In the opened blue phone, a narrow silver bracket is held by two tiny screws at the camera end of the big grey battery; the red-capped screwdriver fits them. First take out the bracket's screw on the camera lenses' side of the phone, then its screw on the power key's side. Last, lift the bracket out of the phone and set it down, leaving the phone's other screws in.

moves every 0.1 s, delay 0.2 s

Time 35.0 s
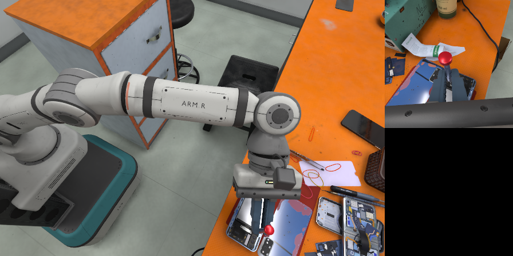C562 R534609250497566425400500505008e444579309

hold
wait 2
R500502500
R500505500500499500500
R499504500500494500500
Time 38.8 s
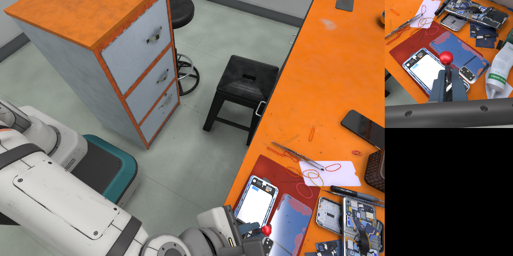C562 R533610250572566523530500405008e414552287

R501502499499480500500
R501502500499481500500
R500502500499482500500
R500501499500483501500
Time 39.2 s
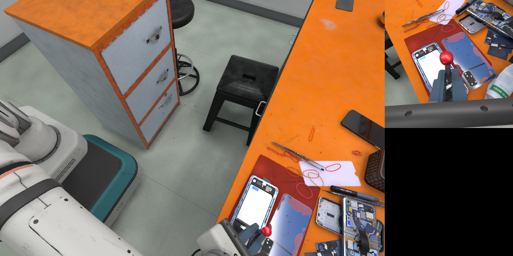C562 R533610250562565544558500419008e421565278

R501501499500485501500
R500501499499491500500
hold
hold
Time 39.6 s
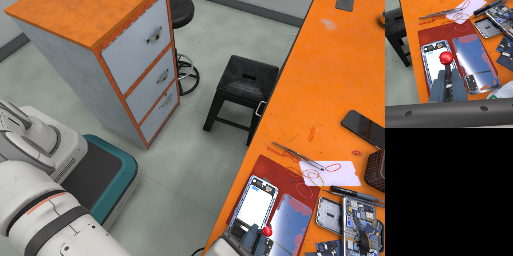C562 R533610250552566555573501431008e427576273

hold
R501499500
R501496500500502501500
R501495500500510500500
R500495501499519500500
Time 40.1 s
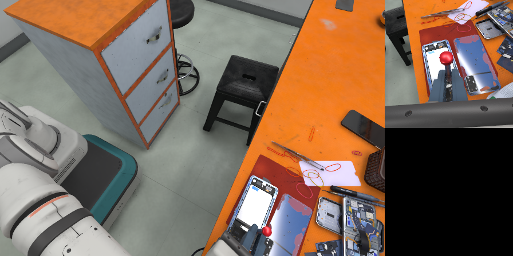C562 R533610250551566555573500432008e428578272

R499496501499525500500
R500498500499534500500
R500498500500542500500
R499497501499541500500
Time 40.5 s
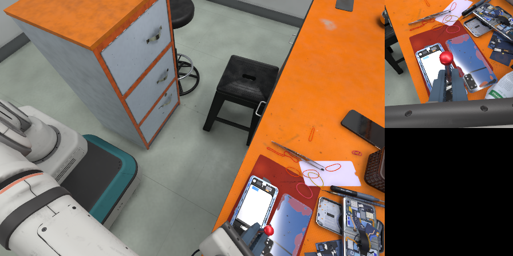C562 R534608250565566538551500414008e418558282

R499499500499536501500
R500500499500532501500
R500499500500529500500
R501499500500525499500
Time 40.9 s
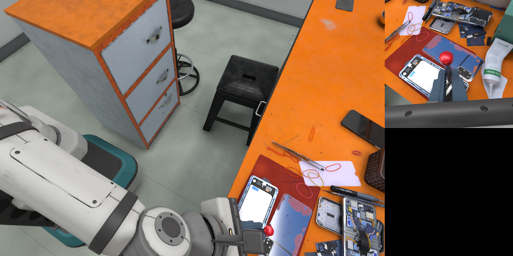C562 R534608250575566502503500400008e411547293

R501499500500522499500
R501499500500521500500
R500500500500521500500
R500500500500522500500
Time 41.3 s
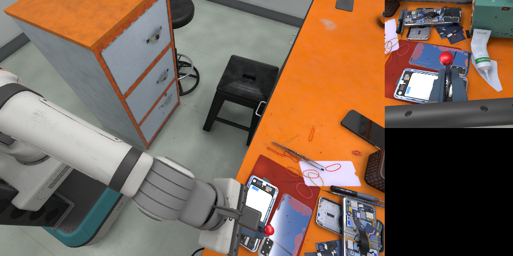C562 R534608250571566475467500406008e410544301

R500501499500525500500
R501501499500528500500
R500500499499530499500
R500500498499536499500
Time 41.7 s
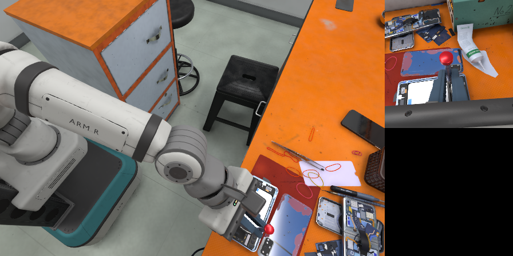C562 R534608250559567455439500421008e413545305

R501501498500543500500
R501503499500541500500
R500503500499534500500
R499501500499528499500
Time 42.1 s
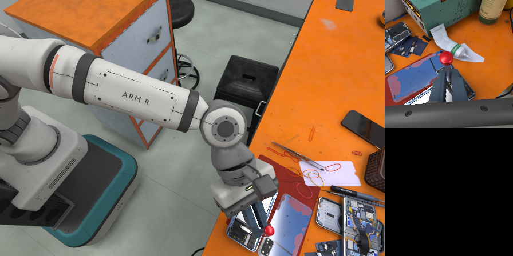C562 R534608250524566429405500468008e431560309

R500503500500522500500
R499502500500512500500
hold
hold
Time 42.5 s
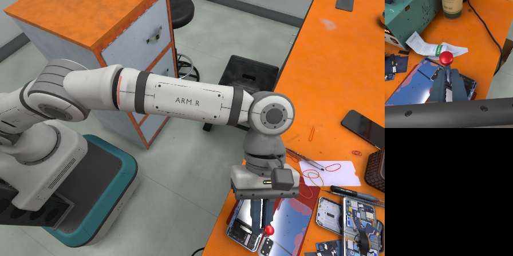C562 R534609250497566425400500504008e444579309

hold
hold
R500500500
hold
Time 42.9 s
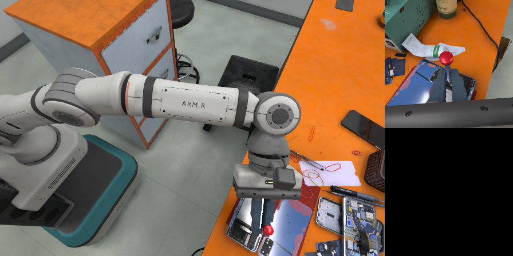C562 R534609250497566425400500505008e444579309

hold
R499501500
R498502500
hold
R499501500
R500502500
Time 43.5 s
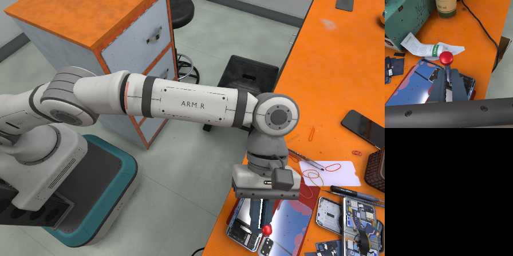C562 R533610250497566425400500505008e444578309

R500503500
hold
hold
R500503499500497501500
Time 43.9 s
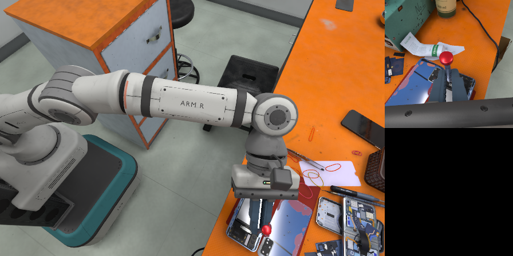C562 R533610250497565424400501505008e443577309

R500503499500493501500
R500503500501490500500
R500503500501490500500
R500503500501490501500
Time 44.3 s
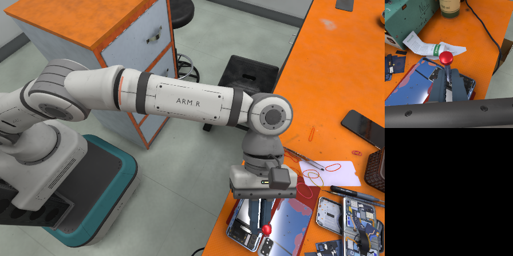C562 R533610250503565424400500496008e439571310

R500503500501489501500
R500503500501488501500
R500503500501488500500
R500503500501487501500
